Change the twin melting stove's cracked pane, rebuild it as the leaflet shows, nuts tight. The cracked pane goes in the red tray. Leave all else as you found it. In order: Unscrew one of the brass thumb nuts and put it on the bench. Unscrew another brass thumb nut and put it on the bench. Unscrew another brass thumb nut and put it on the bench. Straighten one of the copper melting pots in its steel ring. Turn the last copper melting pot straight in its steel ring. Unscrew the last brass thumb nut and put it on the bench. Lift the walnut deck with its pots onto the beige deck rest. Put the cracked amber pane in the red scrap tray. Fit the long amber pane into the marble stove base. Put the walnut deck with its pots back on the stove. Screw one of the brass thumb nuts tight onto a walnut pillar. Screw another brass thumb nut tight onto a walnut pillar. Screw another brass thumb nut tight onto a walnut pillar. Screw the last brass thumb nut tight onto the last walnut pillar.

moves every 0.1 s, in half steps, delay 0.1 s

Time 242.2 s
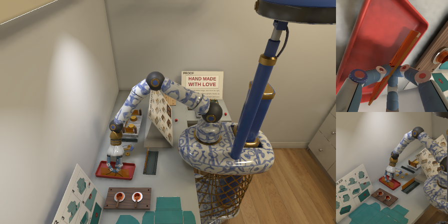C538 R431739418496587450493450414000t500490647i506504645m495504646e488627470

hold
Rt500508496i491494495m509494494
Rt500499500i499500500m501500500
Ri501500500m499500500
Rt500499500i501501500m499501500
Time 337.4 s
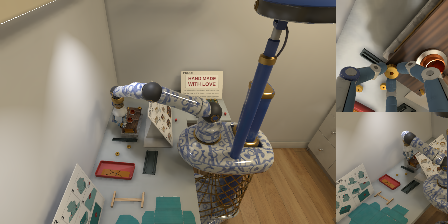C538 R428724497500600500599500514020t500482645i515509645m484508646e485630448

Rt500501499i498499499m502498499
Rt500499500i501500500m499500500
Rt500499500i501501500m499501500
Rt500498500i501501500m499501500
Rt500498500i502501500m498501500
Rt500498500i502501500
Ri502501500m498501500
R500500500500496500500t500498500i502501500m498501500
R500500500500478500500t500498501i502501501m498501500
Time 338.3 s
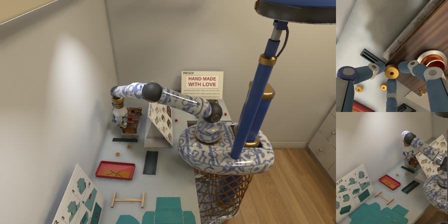C538 R428724497500600500599500514027t500478645i518511646m481510646e485630449

R500498500500454500500t500498501i502501501m499501500
R501498501500424500500
R500498500500402500500i501500500
R500498500500394500500t500499500i501500500m500501500e506486519
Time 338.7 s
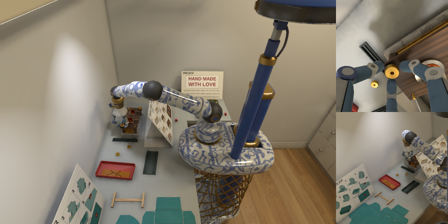C538 R428724497500600500588500547031t500476646i520512647m479511646e486628451

R500500500500392500500
R500500500499392501500
R500498500499392501500
R500498500500392500500
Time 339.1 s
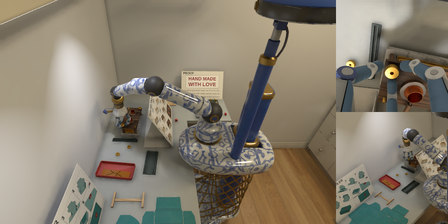C538 R428724497500600500525500597033t500475646i521512647m479512646e488624456

R500500500500392500500
R500500500500392500500
R500498500499392499500e506492522
R500500500499392499500
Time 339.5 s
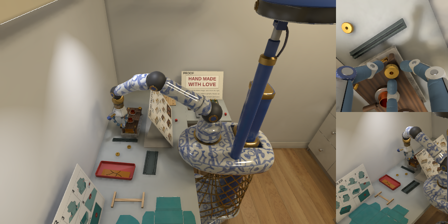C538 R428724497500600500445500584033t500475646i521512647m479512646e490621461

R500500500499392501500
R501498501499392501500
R500498500500392500500
R499500499500392500500
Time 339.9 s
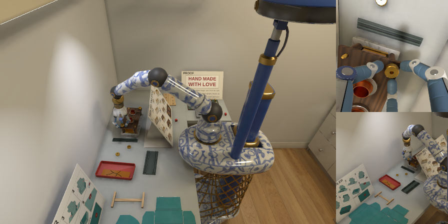C538 R428724497500600500401500516033t500475646i521512647m479512646e491619467

R500500500499392501500
R501500501499392501500
R500498500500392500500
R500498497500392500500
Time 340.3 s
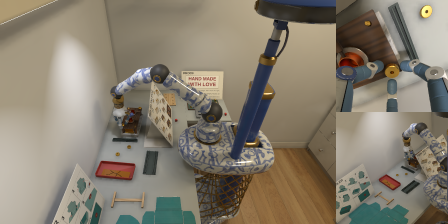C538 R428724498500600500422500438033t500475646i521512647m479512646e493618474

R501500499500392500500e506502522
R500500500500392500500
R500500500500392500500
R500500500499392501500
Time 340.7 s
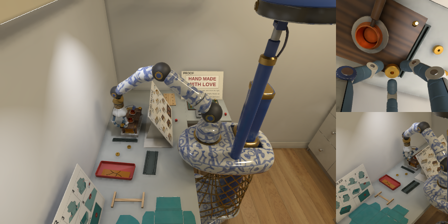C538 R428724497500600500493500400033t500475646i521512647m479512646e495618479

R500500500499396501500
R500500500500416500500
R500500500500440500500t500502500i498499500m502499500
R500502500500468500500t500508500i493496500m506496500
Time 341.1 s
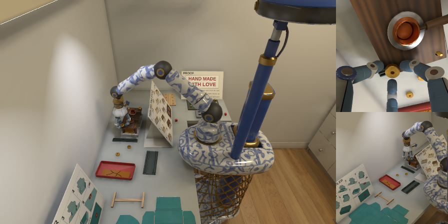C538 R428724497500600500563500423033t500475646i521512647m479512646e497619485

R501502501500490500500t500502500i498499500m501499500
Rt500504499i494496498m505497498
Rt500503500i500500499m503498500
hold
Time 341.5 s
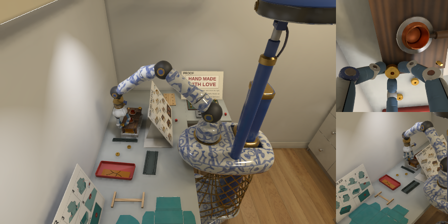C538 R428724497500600500574500433023t500481646i517510646m483510646e497620487

Rt500499500m499501500
Rt500501499i494497498m503498498
Rt500503498i492496497m505497497
Ri495497498m504498498
R500498500500504500500i495497499
R499498499500522500500t500504499i494497498m505497498
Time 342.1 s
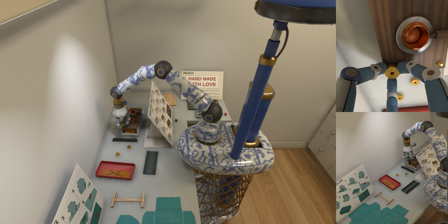C538 R428724497500600500574500432021t500481646i517509646m484509646e497620487

R500498500500546500500t500505498i493496497m506496497
R500500500500576500500i492497496
R500500500500598500500i491497496
R500498500501608499500t500505498i490496496m507495497
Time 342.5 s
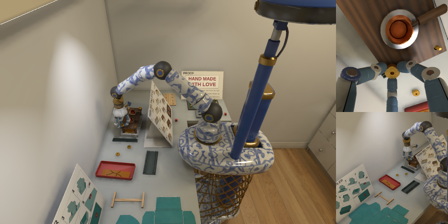C538 R428724497500600500537500407021t500482646i517509646m484509645e496619484

R500498500501608499500t500506497i489496495m508495496
R500500500500608500500t500507497i489495495e489498464
R500500500500608500500
R499498499501608499500
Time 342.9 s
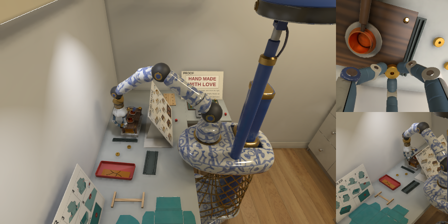C538 R428724497500600500457500410020t500482646i516509646m484509645e494618477

R500498500501608499500
R500500500500608500500
R500500500500608500500
R500498500500610500500
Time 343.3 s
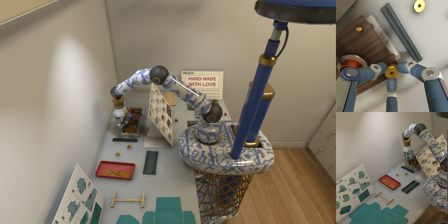C538 R428724497500600500404500471020t500482646i516509646m484509645e492619471

R500498500501608499500
R500500500501608499500
R500500500500608500500
R500498500500608500500
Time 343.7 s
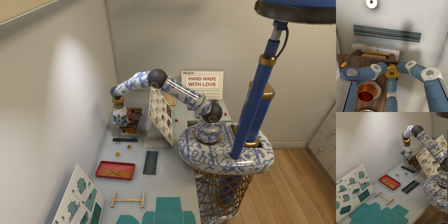C538 R428724497500600500414500551020t500482646i516508646m484509645e490620465

R500498500501608499500
R500500500501608499500
R500500500500610500500
R501498501500608500500e492514470
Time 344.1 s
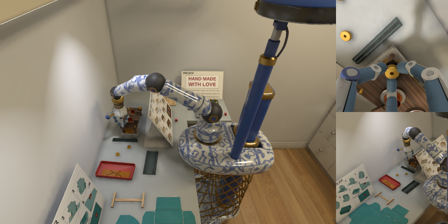C538 R428724497500600500480501598020t500482646i516509646m484509646e489623459

R501498501501608499500
R500500500501608499500
R500500500503608500500
R500498500503608500500
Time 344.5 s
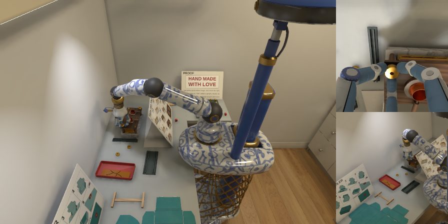C538 R428724497500600499559500580020t500482646i515509646m484509646e487626454

R501498501500604500500
R501498501500586500500
R500498500501562499500
R500498500500532500500
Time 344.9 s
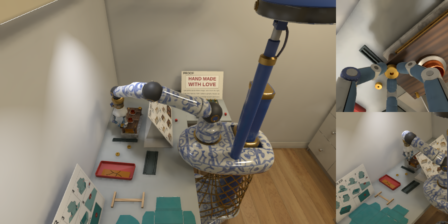C538 R428724497500600500597500522020t500482646i515509646m484509646e486629449

R500498500500510500500
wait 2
Rt500505498i493497497m507496497
Rt500502499i498499499m502499499
Rt500499500i501500500m499500500
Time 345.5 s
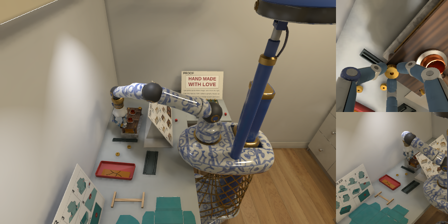C538 R428724497500600500599500513022t500481646i516509646m483509646e485630449

Ri501500500m499501500
Rt500498500i501501500m499501500
Rt500497500i502501500m498501500
Rm498501500
Rt500498500i503501500
Rt500498500i502501500m499501500
Ri502501500m499501500
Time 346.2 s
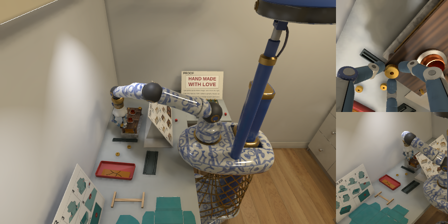C538 R428724497500600500599500513029t500478646i519511646m480511646e485630449

R500500500500496500500i502501500
R500500500500476500500
R500498500500452500500
R501498501500424500500t500499500e504490510
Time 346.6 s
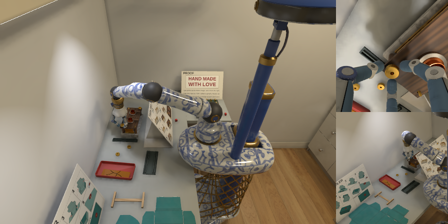C538 R428724497500600500596500526032t500476646i521512646m479512646e485630449

R500500500499402501500
R500500500499394501500
R501498501500392500500
R501498501500392500500
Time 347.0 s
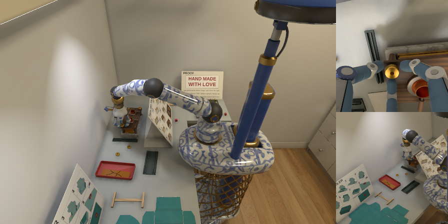C538 R428724497500600500554500584032t500475646i521512646m479512646e487626453

R499498499499392501500
R500500500499392501500
R500498500500392500500e506490522
R500498500500392500500
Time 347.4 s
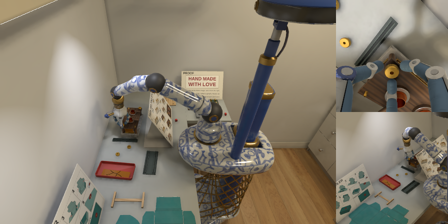C538 R428724497500600500474500597032t500475646i521512646m479512646e489623458

R500500500500392500500
R501500501500392500500
R500500500497392500500
R500498500499392499500
